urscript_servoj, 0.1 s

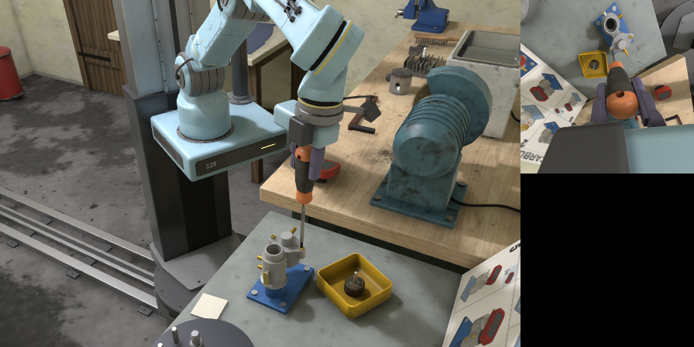R joints 1 45 -15 53 -24 100 40, 690 -100 257, -1 -7 -100, -99 -11 1, 31. Torso joints 526. Base. Camera 1163 -471 652, -72 42 -56, 52 85 -2
servoj([0.0238, 0.7863, -0.2655, 0.9209, -0.4165, 1.7387, 0.7000])
rq_move(144)
set_torso([0.526])
set_base([0.000, 0.000, 0.0000])

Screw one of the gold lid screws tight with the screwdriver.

servoj([0.0019, 0.8239, -0.3700, 0.8768, -0.3684, 1.8216, 1.0629])
rq_move(254)
